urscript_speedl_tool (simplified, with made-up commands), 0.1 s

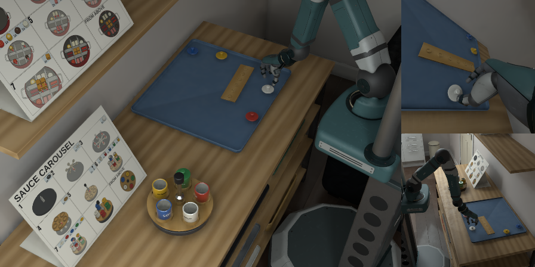R 266 1410 1623, 0 100 0, -58 0 82, 23, tips 15 20 124, 15 74 126, 6 43 74. Base. Camera 1473, 0 73 69, 100 0 0

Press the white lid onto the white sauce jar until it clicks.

speedl(in_tool([-0.003, -0.003, 0.036, 0.00, 0.00, 0.00]), a=5)
rq_move(198)
set_thumb([0.000, 0.031, 0.001])
set_index([0.000, -0.036, 0.001])
set_middle([0.000, 0.000, 0.000])
set_base([0.000, 0.000, 0.00])
